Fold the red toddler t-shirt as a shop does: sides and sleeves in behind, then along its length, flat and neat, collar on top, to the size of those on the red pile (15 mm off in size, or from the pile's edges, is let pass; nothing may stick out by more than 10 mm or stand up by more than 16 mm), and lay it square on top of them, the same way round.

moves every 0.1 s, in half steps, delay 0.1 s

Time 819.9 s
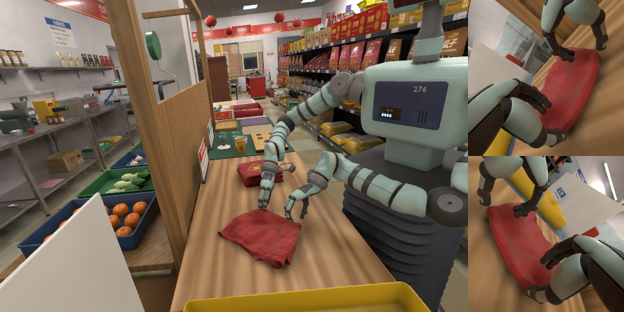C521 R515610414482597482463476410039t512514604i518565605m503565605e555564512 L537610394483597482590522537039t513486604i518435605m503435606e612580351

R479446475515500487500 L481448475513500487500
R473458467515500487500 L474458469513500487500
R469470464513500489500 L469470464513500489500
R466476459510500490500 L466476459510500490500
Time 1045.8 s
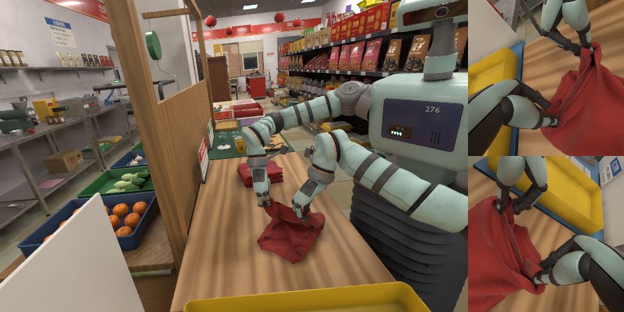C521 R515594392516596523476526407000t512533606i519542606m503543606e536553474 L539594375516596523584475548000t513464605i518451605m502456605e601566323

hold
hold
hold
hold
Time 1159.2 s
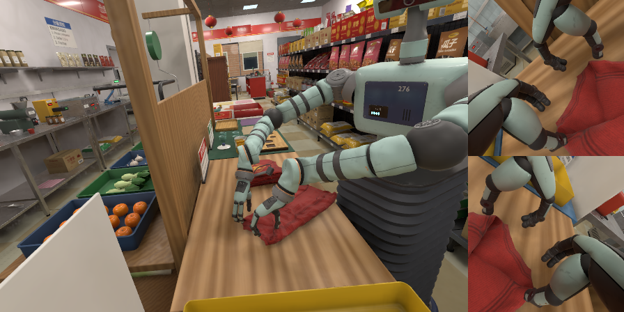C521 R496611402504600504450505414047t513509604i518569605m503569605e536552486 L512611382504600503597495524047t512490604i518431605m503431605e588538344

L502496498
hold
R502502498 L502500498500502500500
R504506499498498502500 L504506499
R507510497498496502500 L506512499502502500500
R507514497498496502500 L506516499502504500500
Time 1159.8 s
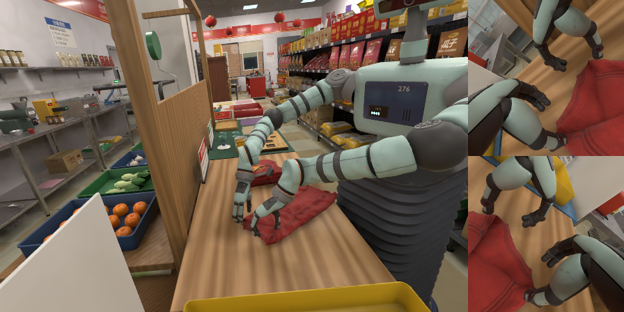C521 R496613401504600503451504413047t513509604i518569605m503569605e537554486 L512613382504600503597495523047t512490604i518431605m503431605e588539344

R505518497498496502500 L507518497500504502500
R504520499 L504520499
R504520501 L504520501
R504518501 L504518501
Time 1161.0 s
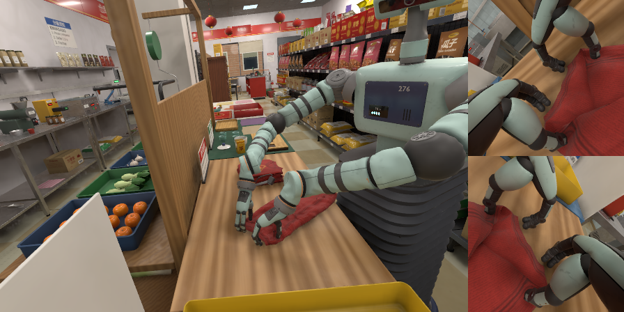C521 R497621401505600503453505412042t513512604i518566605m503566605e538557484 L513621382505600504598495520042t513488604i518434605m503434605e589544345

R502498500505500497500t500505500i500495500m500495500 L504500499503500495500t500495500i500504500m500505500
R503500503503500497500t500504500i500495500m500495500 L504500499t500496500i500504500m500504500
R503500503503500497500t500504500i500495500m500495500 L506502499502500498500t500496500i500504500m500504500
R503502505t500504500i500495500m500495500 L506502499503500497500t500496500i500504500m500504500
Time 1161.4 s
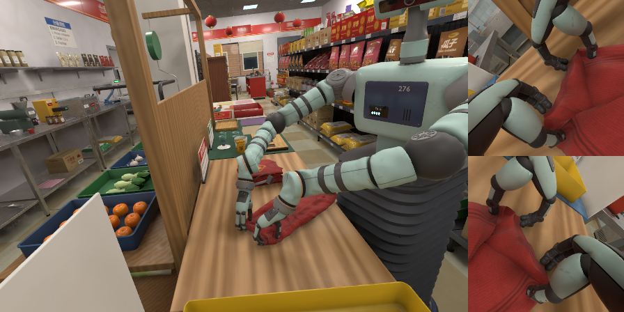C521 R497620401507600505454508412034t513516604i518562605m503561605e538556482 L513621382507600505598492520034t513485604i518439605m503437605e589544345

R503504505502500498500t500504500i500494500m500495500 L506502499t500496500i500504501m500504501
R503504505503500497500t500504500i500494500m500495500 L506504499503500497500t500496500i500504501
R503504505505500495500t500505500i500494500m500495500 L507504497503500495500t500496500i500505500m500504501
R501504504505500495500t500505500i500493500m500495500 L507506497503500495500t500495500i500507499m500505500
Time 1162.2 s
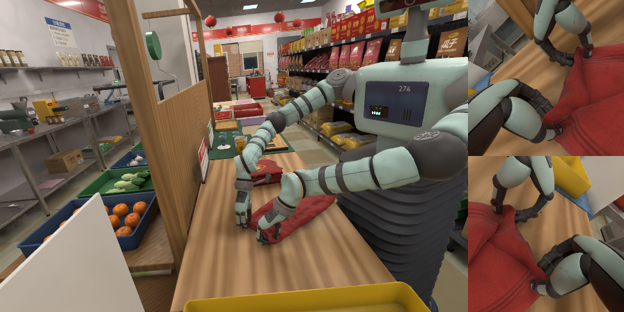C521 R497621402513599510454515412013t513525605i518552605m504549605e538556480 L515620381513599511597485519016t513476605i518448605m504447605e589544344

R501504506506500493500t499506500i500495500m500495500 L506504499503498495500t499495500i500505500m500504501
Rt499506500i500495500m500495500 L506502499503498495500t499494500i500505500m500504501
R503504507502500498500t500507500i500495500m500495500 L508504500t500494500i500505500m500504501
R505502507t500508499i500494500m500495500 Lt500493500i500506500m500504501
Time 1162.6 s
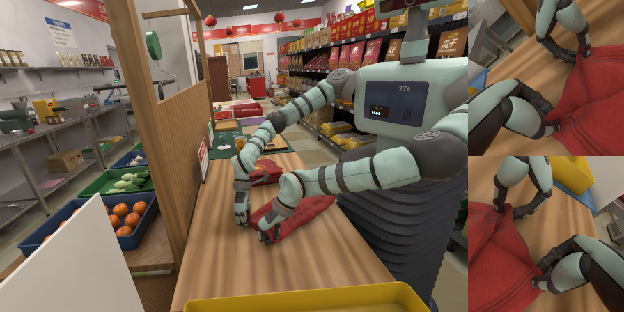C521 R497620403516598512455518413005t513528606i518548606m503544606e538555478 L515620381516598513596482519006t513472605i518453606m504453605e589544344

Rt500509499i500494499m500494499 Lt500492499i500506499m500505500
R503504505t499504499i499492498m500495499 L506504501t500491499i500508498m500505500
R502506502i499492498 Lt500496499m500506500
Rt500509497i499495498 Lt500494498i499505498m500502499
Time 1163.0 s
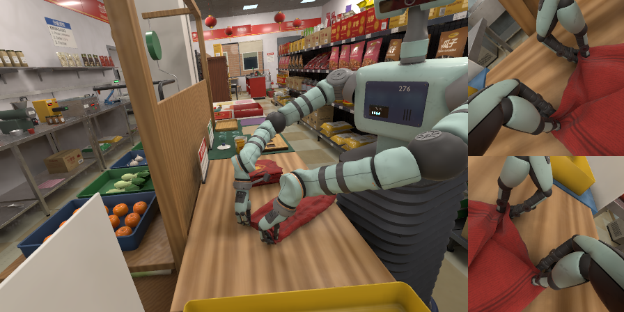C521 R498621403516598513455519413000t513529606i518544606m503540606e538555479 L516620382516598513596482519002t513472606i519457606m503457606e590544344

Rt501518494i499491496m501495497 Lt501484495i498508497m500504498
Rt502526490i498486494m501492496 Lt501475491i498512495m500506496
Rt502529488i498486493m501491495 Lt502470488i498516493m501508496
Rt502529488i497486493
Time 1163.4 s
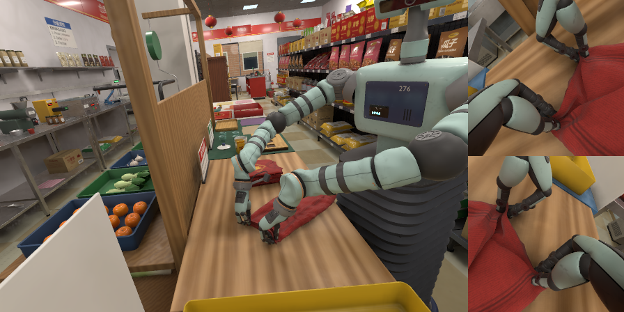C521 R498621403516598513455519413000t514531606i520542605m503540606e538555478 L516620382516598513596482519000t513470606i519458606m503456606e590544344

R502504502t502529488m501491495 Lm501509496
Lt503471488
hold
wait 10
R500498500 L499496496
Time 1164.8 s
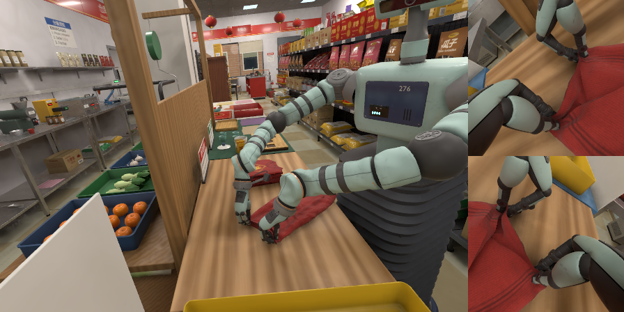C521 R498620404516598513455519413000t514532606i520543606m505541606e538555479 L516620382516598513596482519000t512470606i517458605m504457606e590544344

R497492497 L495490493
R491484494500502502500 L490484491498500502500
R488476491497502503500 L486478489497500503500
R483476486495500505500 L481478483495500505500
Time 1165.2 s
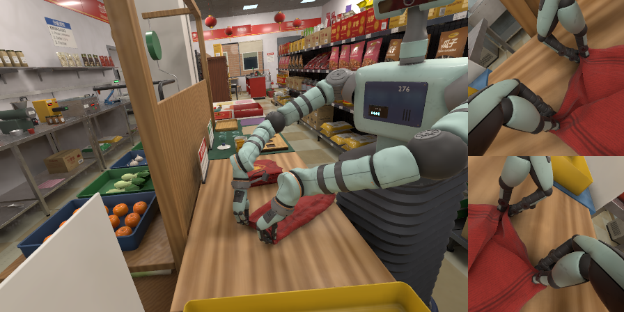C521 R495618402515598512454518413000t514532606i520544606m505541607e537554478 L513618380515598512596483520000t512470606i517458605m504457606e589542344

R478480481494500507500 L476480480494500507500i499516492
R483478486494500509500 L484478488494500509500
R495474495493500511500 L497474497493500511500
R507470506493500511500 L505468503491500510500
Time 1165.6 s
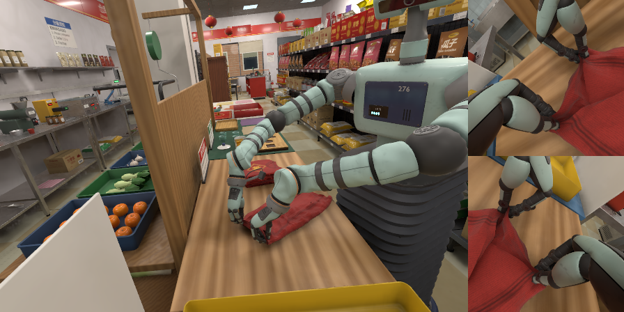C521 R491614399509599508453511412000t514532606i520544606m505541607e537552477 L509614377509599508597489520000t512469606i517457606m504457606e589540344

R512468511492500508500 L510466509492500508500
R514470511492500506500 L514470511494500507500
R512476509495500505500 L514478509497500505500
R509488506 L509488504497500503500
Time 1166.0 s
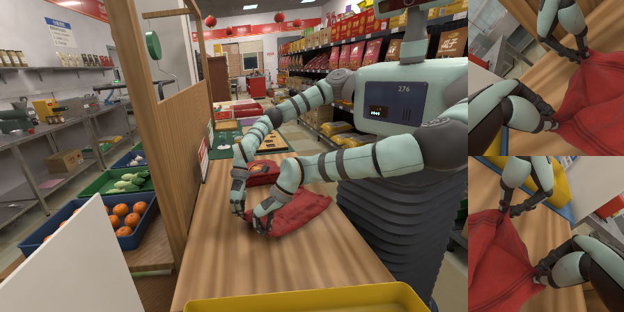C521 R493608401503600502453504412000t514532606i520544606m505541607e536551485 L511608379504600503598496521000t512469606i517457606m504456606e589537341

hold
hold
R502496498
hold
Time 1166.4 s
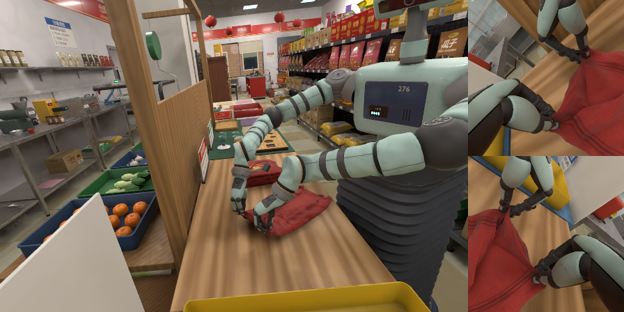C521 R494608401504600502453504412000t514532606i520544606m505541607e536551485 L511608379503600502598497521000t512469606i517457606m504456606e589536341

hold
R498500498499500504500 L500500498497500503500
R495502495496500507500 L495502495497500505500
R490504490493498511500 L490506490494500509500
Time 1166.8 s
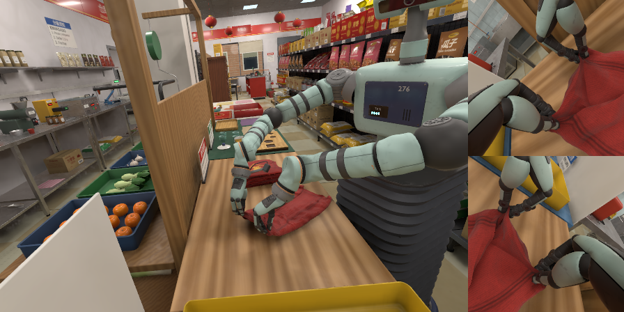C521 R493608400501600501453501412000t514532606i520544606m505541607e536552485 L510608378501600501598499521000t512469606i517457606m504456606e589537341

R487506485491498512500 L487508487491500512500
R482508481489500514500 L483508484489500514500
R476510480488500516500 L478510481488500516500
R476510478488500516500 L476510478488500516500e494514515
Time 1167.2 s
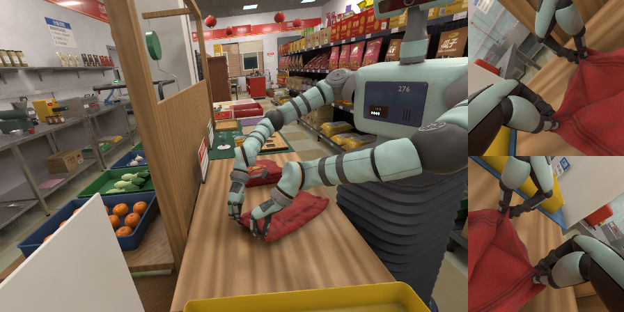C521 R488611396491599493454490412000t514533606i520544606m505541607e537555482 L505611375491599493597510520000t512469606i517457606m504456606e589540343

R478506481488500516500 L478508479489500514500
R488496489491500512500 L487496487491500510500
R498484498494500507500 L499484496494500507500
R509470504497500503500 L509470504497500505500
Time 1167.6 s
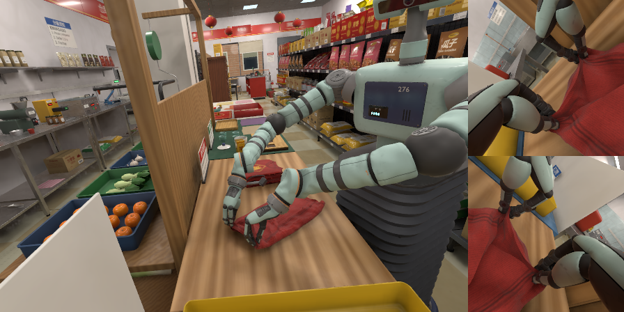C521 R484611393483598487455481413000t514533606i520544606m505541607e538557481 L502611371484598487596519519000t512469606i517457606m504456606e589541344

R516462510 L514462509
R519464515500500502500 L520464513
R521470517 L523470516
R525476518 L525476518
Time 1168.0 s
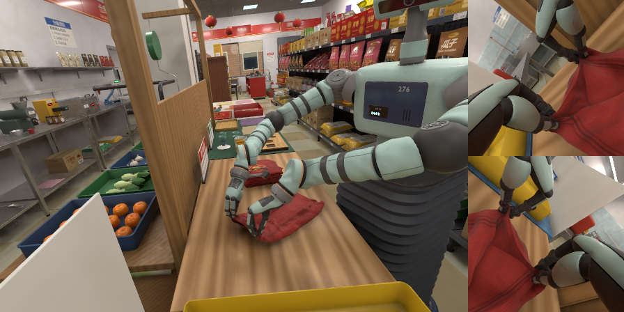C521 R487604396482597486455479413000t514533606i520544606m505541607e537555488 L505604374482597486596520519000t512469606i517456606m504456606e590537340

R529478519 L526478520
R528480521 L528480521e501486494
R528484521 L528484521
R528488523 L528486521
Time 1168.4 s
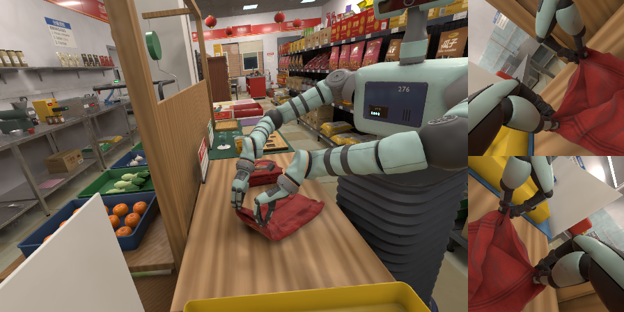C521 R493600400482597486455479413000t514533606i520544606m505541607e538555495 L511600379482597486596520519000t512469606i517456606m504456606e590535339

R530490523 L530488521
R528490521 L528492521
R525492518 L524494520
R519494515 L519494515
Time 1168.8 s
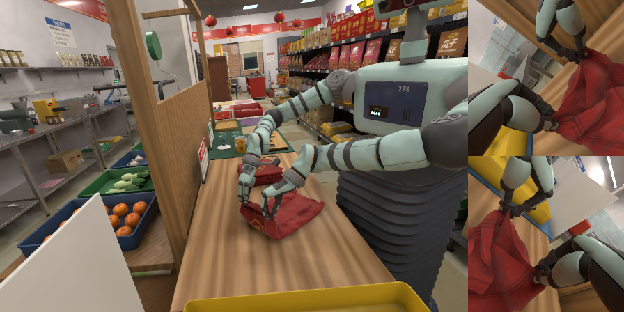C521 R499599405482597486455479413000t514533606i520544606m505541607e539556501 L516599383483597486596520519000t512469606i517456606m504456606e590535338

R514496509 L514496509
R509498506 L511498507
L506498501
hold
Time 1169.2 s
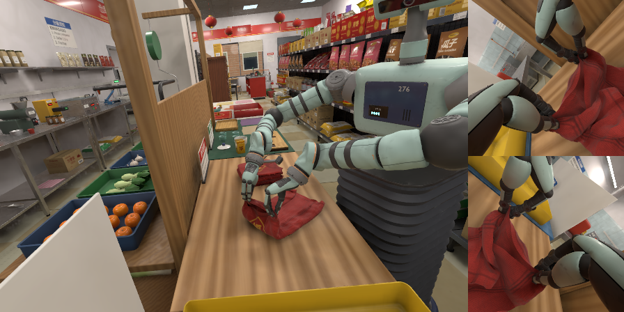C521 R500599406482597486455479413000t514533606i520544606m505541607e540556503 L518599385483598486596520519000t512469606i517456606m504456606e590535338

hold
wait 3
B491498500
B477493500
B463489500
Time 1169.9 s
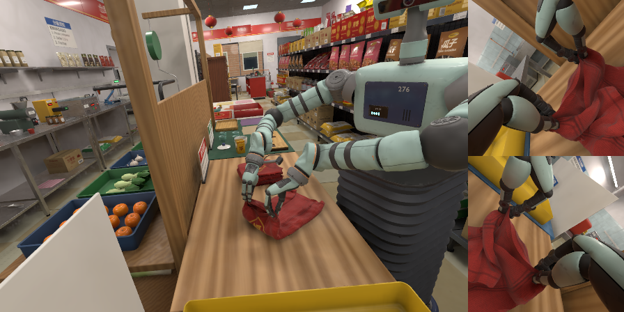C521 R502600408483598487455480413000t514533606i520544606m505541607e543556506 L520600386483598487596519519000t512469606i517456606m504456606e594535341

B454487500
B450486500
B453486500
B462489500
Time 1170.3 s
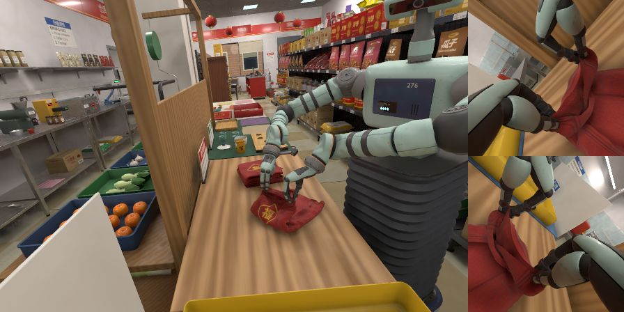C521 R523597426481597486456479413000t514533606i520544606m505541607e560556520 L541598404482597485596520519000t512469606i517456606m504456606e610535355

B476493500
hold
hold
hold
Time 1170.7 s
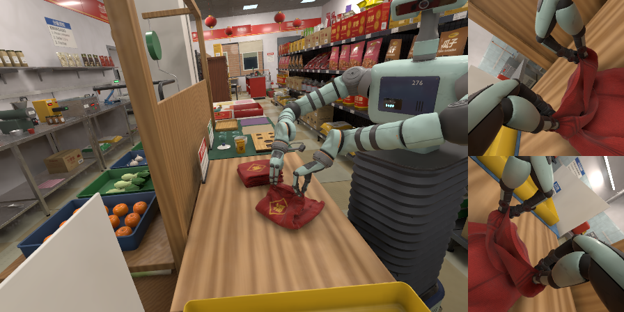C521 R525598427482597486455479413000t514533606i520544606m505541607e564556523 L543599406483597486596520519000t512469606i517456606m504456606e615535359

hold
hold
hold
hold
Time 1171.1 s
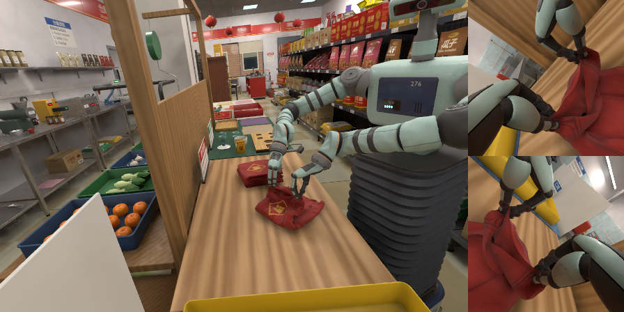C521 R525598427482597486455479413000t514533606i520544606m505541607e564556524 L543598406483597486596520519000t512469606i517456606m504456606e615535359

hold
hold
hold
hold
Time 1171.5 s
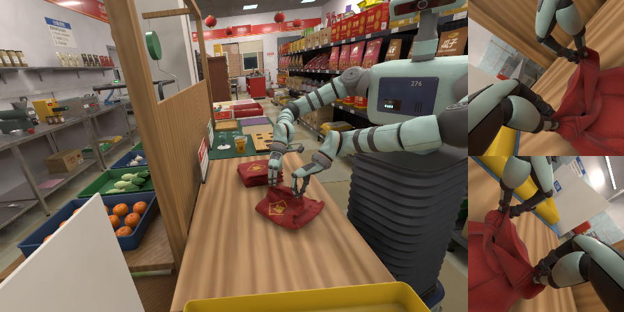C521 R525599427482597486455480413000t514533606i520544606m505541607e564556524 L542599405483598486596520519000t512469606i517456606m504456606e615535359

hold
R509498504 L509498504
R514500509500500502500 L515500507500500502500
R522502513498500502500 L522504513497500503500
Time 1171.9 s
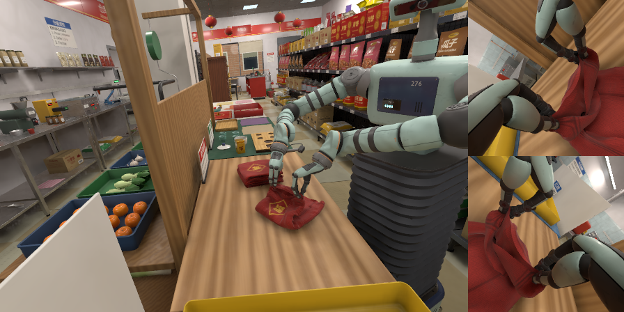C521 R526599428481597486455479413000t514533606i520544606m505541607e565556525 L544599406482597486596520519000t512469606i517456606m504456606e615536359

R527506516498500502500 L527506516497500503500
R530510519497500503500 L530508521497500503500
R532512522495500505500 L532512522497500503500
R532514522 L532514522497500505500t503472488
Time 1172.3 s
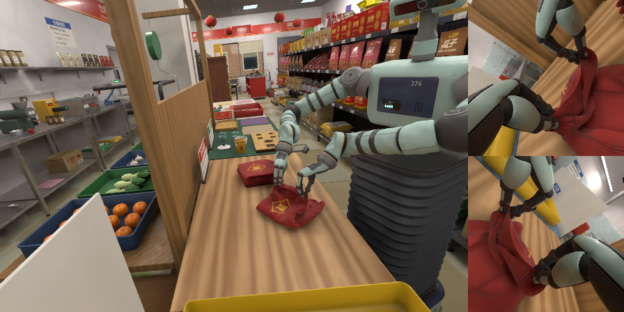C521 R532601432479596483456476414000t514533606i520544606m505541607e569560531 L549601411480597484595523519000t512469606i517456606m504456606e615540360

R532516520497500503500 L530516521497500505500e499518512
R530518519497500505500 L530518519497500505500e497518514
R529520519495500505500 L530520519495500505500
R527522518495500505500 L527520518495500503500
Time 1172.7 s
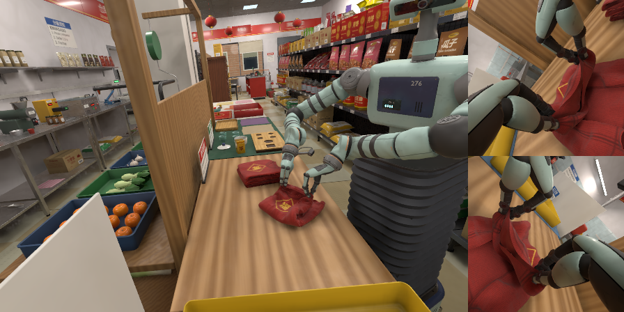C521 R538606437476595480457472415000t514533606i520544606m505541607e575565537 L555606415476595481594528518000t512469606i517456606m504456606e615545363

R523518516497500505500 L523518516497500503500
R518514512 L518516510497500503500
R513510507500500502500 L513510507497500503500
R507506504 L507504504
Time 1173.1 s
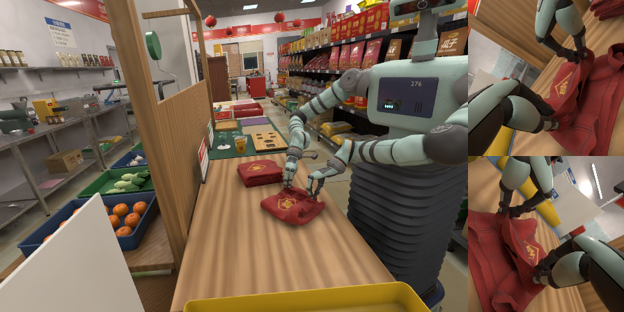C521 R541610439474594479457469415000t514533606i520544606m505541607e579569540 L559610418474594478594530517000t512469606i517456606m504456606e616549365

hold
hold
R502496498
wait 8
R503500503498500502500 L506502501
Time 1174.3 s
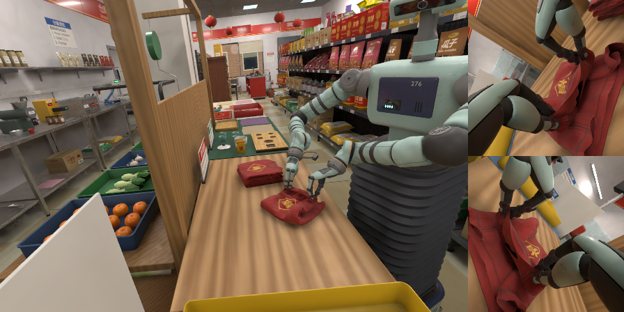C521 R542610440474594479457469415000t514533606i520544606m505541607e579569540 L559610418473594478594530517000t512469606i517456606m504456606e616549365

R505506505 L507506504500500502500
R508510508500500502500 L509510506
R512512509500500502500 L512512509500500502500
R514514511 L514514511
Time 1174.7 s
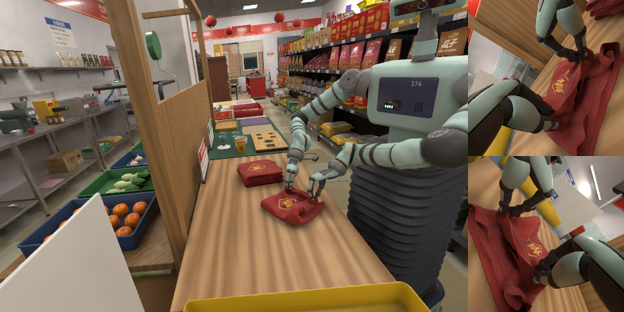C521 R543613441473594478458467415000t514533606i520544606m505541607e582571542 L560613419472594478593531517000t512469606i517456606m504456606e616552366

R515514514498500502500 L515514514e501512515
R515512514 L515512514e499510514
R514510511 L516510512e502512511
R512508509 L515510507e502512509
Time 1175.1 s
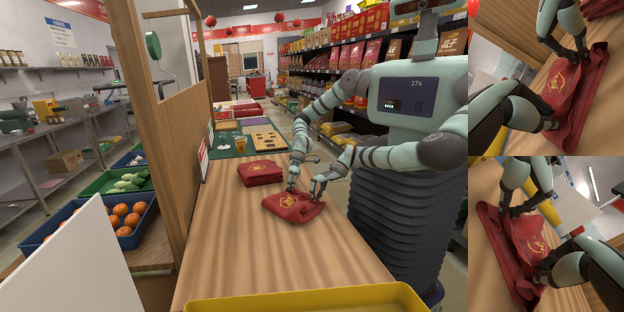C521 R546616444472593477458466416000t514533606i520544606m505541607e586572544 L563616423472593478593532517000t512469606i517456606m504457606e617555369

R509504506 L511506505
hold
hold
hold
R504498501502500498500
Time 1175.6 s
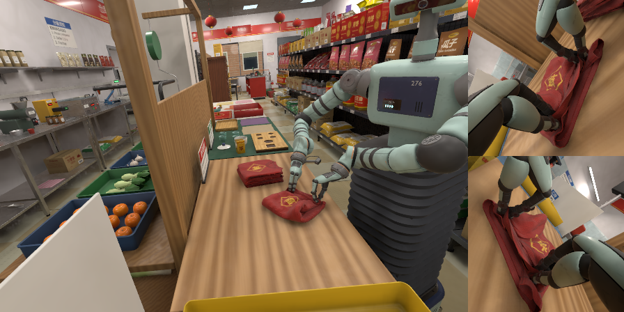C521 R547617445472593477458466416000t514533606i520544606m505541607e587573545 L564617423472594478593532517000t512469606i517456606m504457606e617556370

R504496501505500497500t501521491i497489495m499493495 L502496500502500498500t502478491i499512495m499505496
R502496500505500495500t499503497i499504499m498508499 L502494498503500495500t501496497i501497499m499492499
R502496500506500493500t499485499i499517500m498520499 L504494499506500493500t501514499i501484500m499480500
R502494500508500494500t499479499i499520499m499523499 L504496499506500491500t501519499i502480500m500484500
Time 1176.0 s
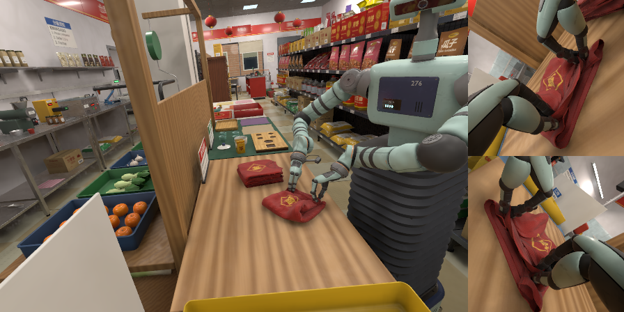C521 R547617445476595480457471415005t513532604i519549606m504549606e584571545 L564617423475595480594528518006t513469605i517452606m503449605e617555369

R504494501508500492500t499479500i498520499m500519499 L504494499506500491500t500520500i501480499m500485500
R502494500508500492500t500489500i499509500m500509500 L504494499506500491500t500510499i500490499
R502494500508500492500t500497500i500502500m500502500 L504494501508500492500t500503500i500497500m500496500
R502494500506500491500 L504494499508500494500
